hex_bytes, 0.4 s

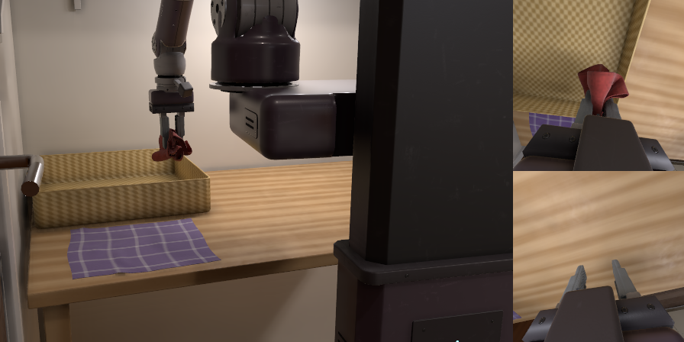R 276 253 1281, 0 100 0, 97 0 24, 50. L -192 235 1283, 1 100 2, 95 -1 32, 22. Base. Camera 379, 0 23 97, 100 -1 0

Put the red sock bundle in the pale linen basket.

8007FB7FF8008008007917EC5D5B288087DE7CCDC9800800800
